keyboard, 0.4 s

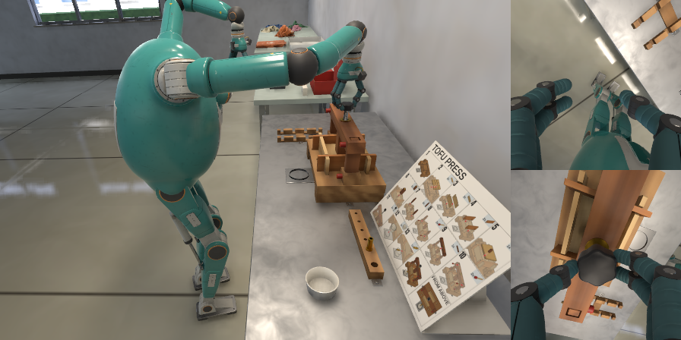R 308 383 1085, 0 100 1, -95 1 -33, 38, tips 0 -28 145, 12 27 146, -12 28 146. L -87 348 1519, 1 100 1, 71 0 -70, 56, tips 0 37 146, 12 -36 147, -12 -36 146. Base. Camera 1418, -2 51 86, 100 5 0

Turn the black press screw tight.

R> f1 e36 x15
